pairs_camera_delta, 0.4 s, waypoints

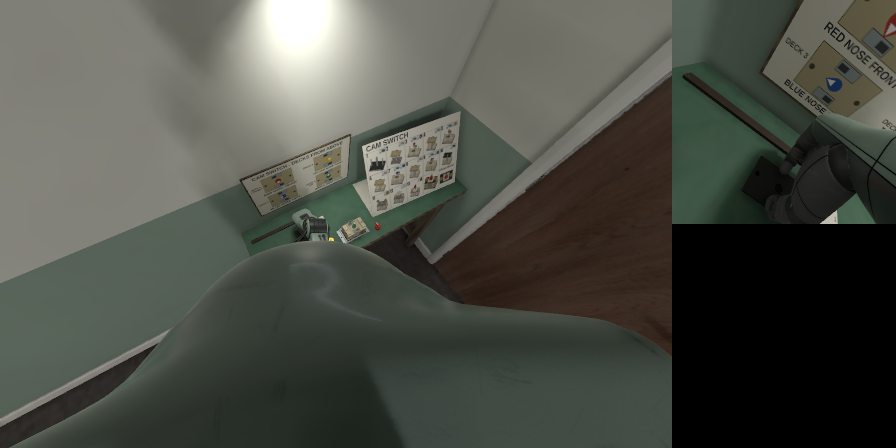R -148 30 1042, -1 44 90, -50 -78 38, 20, tips 20 29 149, 20 82 150, 8 53 76, -13 50 68. Camera 965, 0 -45 -89

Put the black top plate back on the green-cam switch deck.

position x=+0 y=-3 z=-5 rotation rx=+0.1 ry=+0.0 rz=+0.0 grip=-15 thumb thumb_x=+1 thumb_y=+8 thumb_z=-1 index index_x=+1 index_y=-8 index_z=-2 middle middle_x=+0 middle_y=+0 middle_z=+0 ring ring_x=+0 ring_y=+2 ring_z=-1
